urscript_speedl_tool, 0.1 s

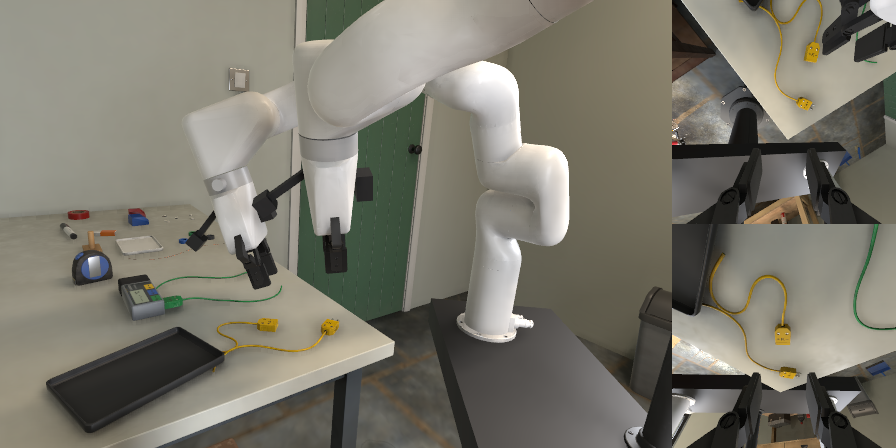R -115 269 679, 36 93 -3, 6 0 100, 46. L 9 191 581, 10 96 25, -10 -24 97, 46. Camera 382, 1 26 97, 100 -6 0

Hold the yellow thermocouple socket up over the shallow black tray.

speedl(in_tool([0.000, 0.002, 0.000, 0.00, 0.00, 0.00]), a=5) # right
rq_move(122) # right
speedl(in_tool([0.007, 0.023, 0.101, -0.10, -0.11, -1.72]), a=5) # left
rq_move(123) # left
